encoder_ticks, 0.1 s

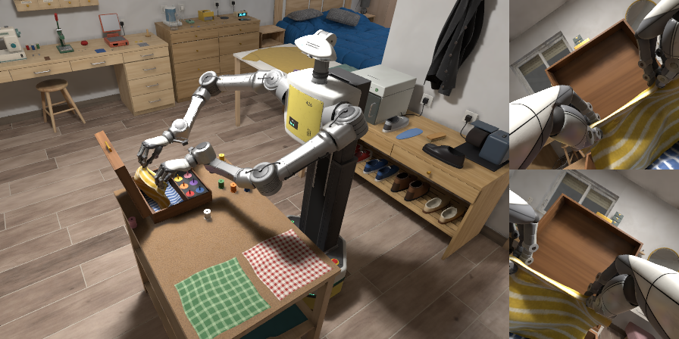R joints 45 71 -72 96 -28 -29 121, 738 -345 156, 56 13 -82, 82 4 57, 0, tips 19 50 133, 27 61 137, 6 59 135, -11 52 132. L joints 65 2 -82 70 -9 -75 104, 725 -196 140, 56 -8 -82, -83 -3 -56, 0, tips 18 -48 133, 26 -60 136, 6 -59 135, -12 -53 131. Torso joints 733. Base. Camera 1033 958 1054, -46 -66 -59, -83 55 2
2555,2855,1223,3137,1727,1722,3424,0,19,50,133,27,61,137,6,59,135,-11,52,132,2787,2076,1117,2839,1941,1193,3231,0,18,-48,133,26,-60,136,6,-59,135,-12,-53,131,733,0,0,2048

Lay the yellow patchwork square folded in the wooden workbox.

2586,2873,1167,3163,1784,1716,3405,0,20,63,128,23,47,132,6,55,133,-11,52,132,2775,2076,1130,2863,1977,1178,3206,0,19,-60,129,23,-48,132,6,-55,133,-12,-53,131,733,0,0,2048
